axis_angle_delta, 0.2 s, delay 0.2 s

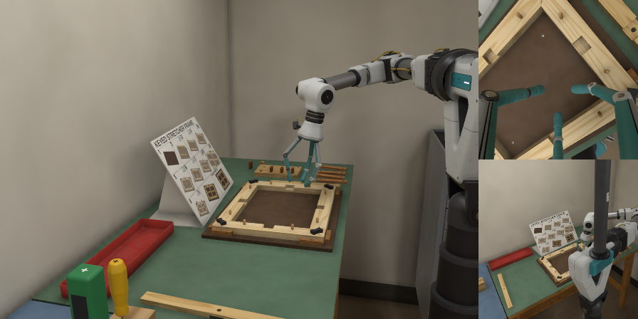R 410 -355 87, 21 4 -98, -96 -16 -21, 51, tips 0 -32 199, 28 16 200, -28 16 199. Base. Camera 446 1044 556, 11 -96 -27, -99 -11 -2

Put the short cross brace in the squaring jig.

position: 1.2 -11.4 0.0; rotation: 0.03 -0.49 -0.87 12.1; gripper: 5.1; thumb: 0.0 0.0 0.0; index: 0.0 0.0 0.0; middle: 0.0 0.0 0.0
base: 0.0 0.0 0.0
